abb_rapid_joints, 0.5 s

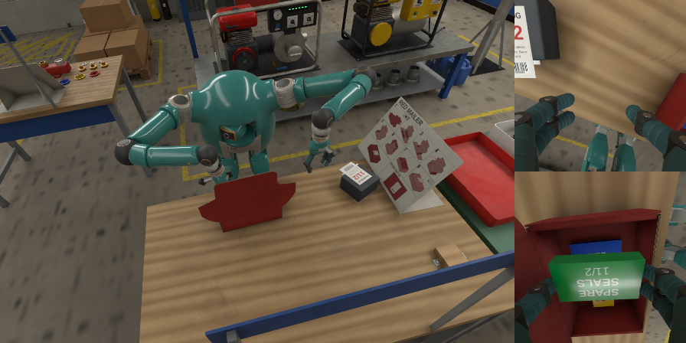R joints 107 61 -70 115 99 -80 -104, 442 -72 924, 0 19 -98, -100 -4 -1, 94, tips 0 -58 146, 12 53 147, -12 52 146. L joints 114 97 -79 126 -73 87 -10, 398 293 963, 1 0 -100, 42 -91 0, 59, tips 0 39 146, 12 -38 147, -12 -38 147. Torso joints 409. Base. Camera 1159 2 1812, -68 4 -73, 14 99 -8
T_ROB_R: MoveAbsJ [107.0,60.6,-70.1,114.8,99.0,-80.0,-104.4], vmax, fine, tool0;
T_ROB_R: g_MoveTo 93.6;
T_ROB_R: Set_thumb [0.0,-58.2,145.6];
T_ROB_R: Set_index [11.5,52.5,146.7];
T_ROB_R: Set_middle [-11.5,52.5,146.4];
T_ROB_L: MoveAbsJ [113.7,96.6,-78.7,126.3,-73.4,86.9,-10.5], vmax, fine, tool0;
T_ROB_L: g_MoveTo 59.4;
T_ROB_L: Set_thumb [0.0,38.8,145.7];
T_ROB_L: Set_index [11.5,-37.7,146.9];
T_ROB_L: Set_middle [-11.5,-37.6,146.7];
Set_torso [409.2];
Set_base [0.0,0.0,0.0];

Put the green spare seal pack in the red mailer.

T_ROB_R: MoveAbsJ [107.1,58.8,-70.0,113.2,98.7,-80.0,-105.8], vmax, fine, tool0;
T_ROB_R: g_MoveTo 79.0;
T_ROB_R: Set_thumb [0.0,-43.7,146.2];
T_ROB_R: Set_index [11.5,41.7,146.9];
T_ROB_R: Set_middle [-11.5,41.4,146.9];
T_ROB_L: MoveAbsJ [113.7,96.6,-78.7,126.4,-73.4,86.9,-10.5], vmax, fine, tool0;
T_ROB_L: g_MoveTo 60.4;
T_ROB_L: Set_thumb [0.0,39.1,145.6];
Set_base [0.0,0.2,0.0];
